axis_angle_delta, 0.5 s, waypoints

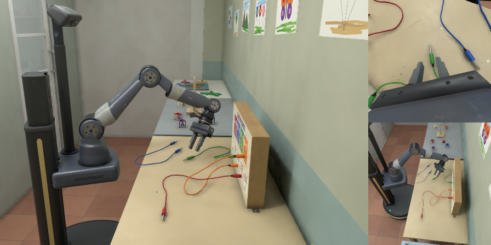R 519 -158 55, -50 -26 -83, -46 89 -1, 34. Base. Camera 22 -1516 612, 30 91 -29, 95 -31 1

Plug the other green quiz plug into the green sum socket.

position: -0.2 0.2 -1.2; rotation: 0.04 -0.02 -1.00 4.5
base: 0.0 0.0 0.0
